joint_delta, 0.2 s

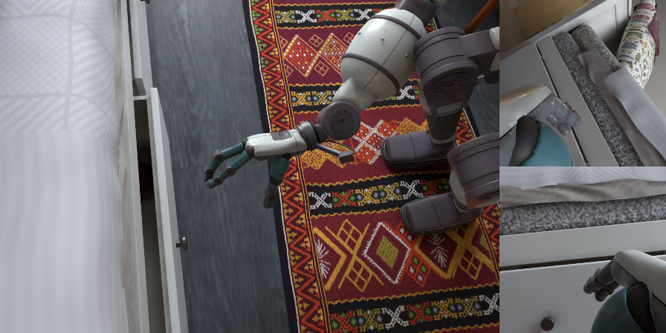R joints 33 20 -46 88 88 31 -29, 578 28 240, 54 55 -64, 84 -33 43, 119, tips 21 -14 152, 30 130 154, 6 130 155. L joints 5 18 8 91 29 38 87, 478 442 363, 90 -42 10, -42 -91 -2, 119, tips 21 13 152, 30 -130 154, 6 -130 154. Torso joints 174. Camera 679 275 1031, -15 -35 -92, -98 16 10

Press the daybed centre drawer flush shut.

R552465464463617522311500t500500500i500500500m500500500 L500500500499500501501500
